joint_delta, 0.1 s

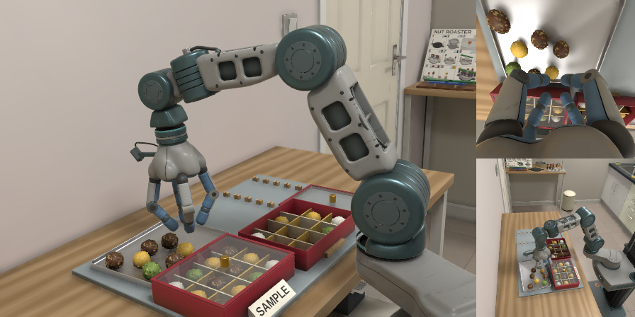R joints 28 -41 22 87 -1 77 142, 584 10 94, -11 -2 -99, -61 -79 8, 35, tips 0 -27 157, 26 0 157, 0 27 157, -27 0 157. Torso joints 523. Base. Camera -87 697 520, 59 -75 -30, -80 -60 -5

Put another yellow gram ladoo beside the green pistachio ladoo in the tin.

R488508509487491503510499i500500500m500500500r500500500 B500500500
